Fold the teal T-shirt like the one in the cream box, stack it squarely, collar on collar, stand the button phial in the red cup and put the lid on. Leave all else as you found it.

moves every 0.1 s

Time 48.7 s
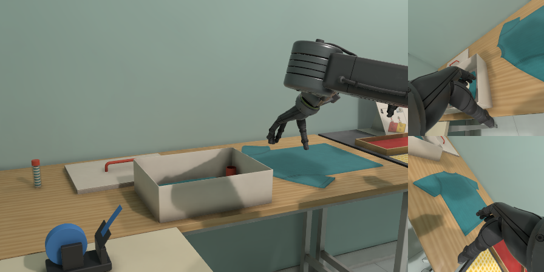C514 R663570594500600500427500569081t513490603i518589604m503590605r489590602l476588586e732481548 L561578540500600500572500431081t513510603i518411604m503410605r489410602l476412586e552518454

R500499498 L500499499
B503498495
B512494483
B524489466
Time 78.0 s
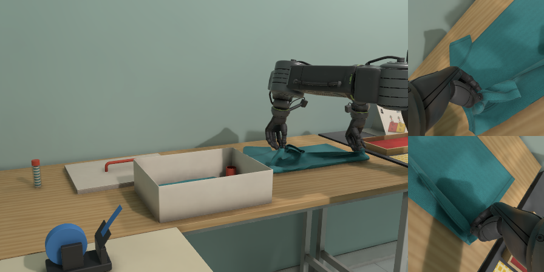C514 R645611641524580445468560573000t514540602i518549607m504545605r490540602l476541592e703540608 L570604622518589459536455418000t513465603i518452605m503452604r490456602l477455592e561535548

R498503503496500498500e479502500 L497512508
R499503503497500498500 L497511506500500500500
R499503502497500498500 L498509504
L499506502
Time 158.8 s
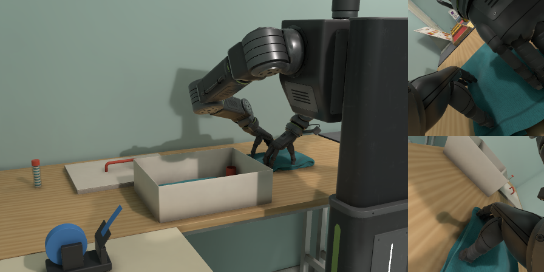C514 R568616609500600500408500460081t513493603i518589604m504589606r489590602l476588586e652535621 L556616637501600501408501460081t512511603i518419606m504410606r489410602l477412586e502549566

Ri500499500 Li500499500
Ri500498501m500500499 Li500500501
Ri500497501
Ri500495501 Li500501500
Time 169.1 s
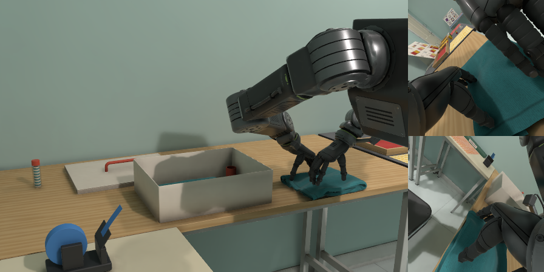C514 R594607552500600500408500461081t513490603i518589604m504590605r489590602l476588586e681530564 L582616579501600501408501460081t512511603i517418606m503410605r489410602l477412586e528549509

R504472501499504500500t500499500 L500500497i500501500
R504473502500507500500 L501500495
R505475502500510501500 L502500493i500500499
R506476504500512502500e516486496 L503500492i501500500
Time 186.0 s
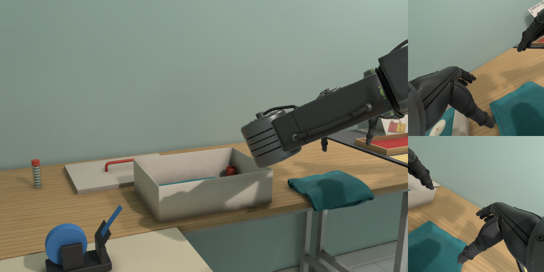C514 R617575560462591520462465586081t512489603i518589604m504590605r489590602l476588586e716540533 L581576544510591541537534414081t512511603i517412605m504410606r489410602l477412586e533551451

B454477501
B463481500
B473487500
B484492500
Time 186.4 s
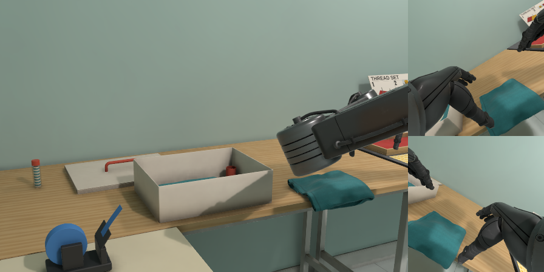C514 R630575549462590520462465586081t512489603i518589604m504590605r489590602l476588586e730540521 L594575534510591541538534414081t512511603i517412605m504410606r489410602l477412586e548551439

hold
hold
hold
hold
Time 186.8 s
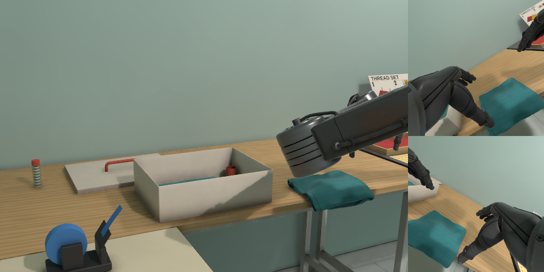C514 R629576550463591520462466586081t512489603i518589604m504590605r489590602l476588586e731540520 L594576534511591540538534414081t512511603i517412605m504410606r489410602l477412586e549551438

R502498497
hold
hold
hold
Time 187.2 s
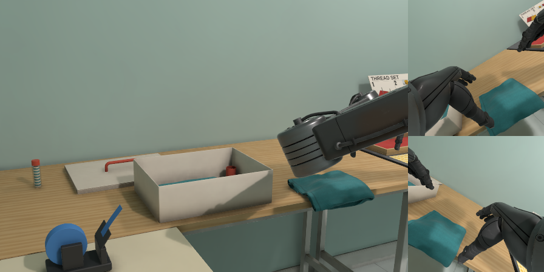C514 R630575549463591520462465586081t512489603i518589604m504590605r489590602l476588586e731540520 L594576533510591541538534414081t512511603i517412605m504410606r489410602l477412586e549551437

hold
R501504499e499505500 L500504499e500505501
R501511498e499513500 L501511498e500512501
R501521499e499521500 L500521499e501521500
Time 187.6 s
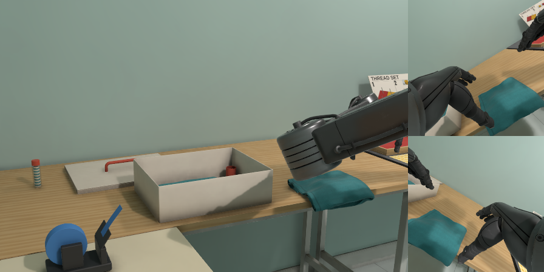C514 R630578549463591520462465586081t512489603i518589604m504590605r489590602l476588586e731542520 L594578533510591541538534414081t512511603i517412605m504410606r489410602l477412586e549553437

R500528499e499527499 L500528499e501527499
R500532499e499529499 L500532499e502529499
R500529499e499528500 L501529499e501528500
R500527499e499527500 L501527499e501527501
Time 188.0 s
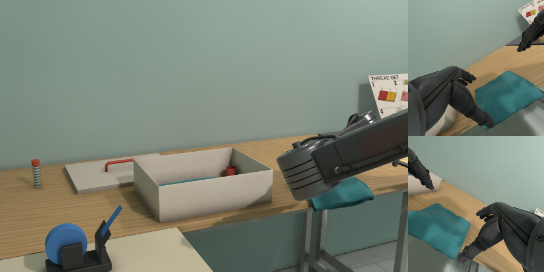C514 R630588549463591520462466586081t512489603i518589604m504590605r489590602l476588586e731551520 L594589533511591541538534414081t512511603i517412605m504410606r489410602l477412586e549562437

R500524499e499526501 L500524499e500525501
R500524499e499526500 L500524499e500526501
R501524499e500526500 L500524499e500526501
R501522499e500525501 L500522499e500525501
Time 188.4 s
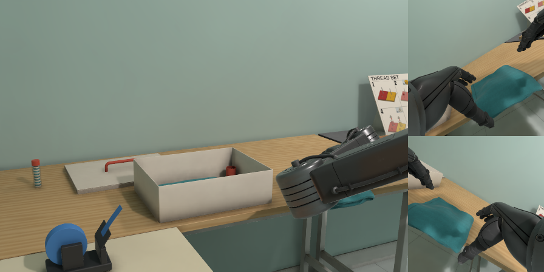C514 R630597549463591520462466586081t512489603i518589604m504590605r489590602l476588586e731560520 L594597533510591541538534414081t512511603i517412605m504410606r489410602l477412586e549571437

R501517499e500520502 L500517499e499521502
Re499513501
R500503499
hold
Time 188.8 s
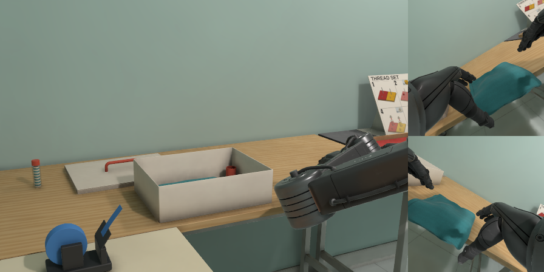C514 R630600549463591520462465586081t512489603i518589604m504590605r489590602l476588586e731566520 L594601533510591541538534414081t512511603i517412605m504410606r489410602l477412586e549576437

hold
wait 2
L501500499
R500502497503500501500 L502502497503500501500
R500505494505500502500 L503504495505500502500
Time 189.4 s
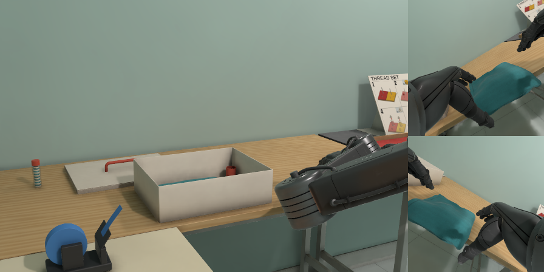C514 R630601549462590521462464585081t512489603i518589604m504590605r489590602l476588586e731566520 L594601533510590542537536414081t512511603i517412605m504410606r489410602l477412586e549576437

R499507491508500503500 L504506494508500503500
R498508490509500504500 L505507493509500504500
R498510489511500505500 L505509492511500505500
R499511488512500505500 L506510491512500505500
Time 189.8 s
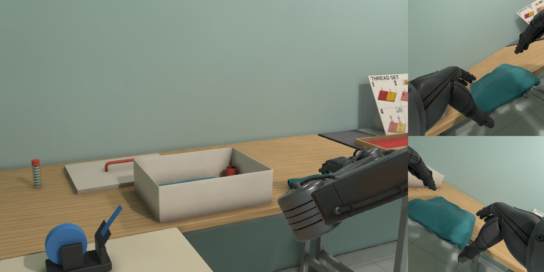C514 R629604546458585531464453581081t512489603i518589604m504590605r489590602l476588586e732571517 L595604531505585552535547419081t512511603i517412605m504410606r489410602l477412586e550580434

R499512488513500506500 L506511491513500505500
R498512488513500506500e498518490 L506511492514500506500
R498513489514500506500 L505512493514500506500
R498513490515500506500 L505513493515500506500
